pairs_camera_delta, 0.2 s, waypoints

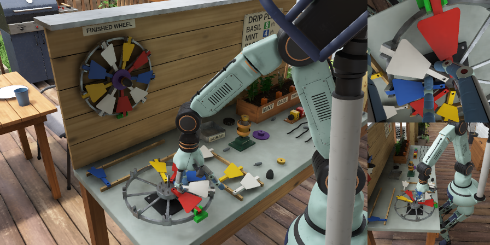R 14 206 1029, -1 88 48, -99 -8 13, 84, tips 0 -108 131, 18 10 147, -19 11 146. Base. Camera 1607, 0 -87 -49

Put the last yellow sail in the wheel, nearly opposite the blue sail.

position x=+1 y=-15 z=-8 grip=-1 thumb thumb_x=+0 thumb_y=+1 thumb_z=+0 index index_x=+0 index_y=+0 index_z=+1 middle middle_x=+1 middle_y=-1 middle_z=+1 | base forward=+0 left=+0 turn_left=+0.0
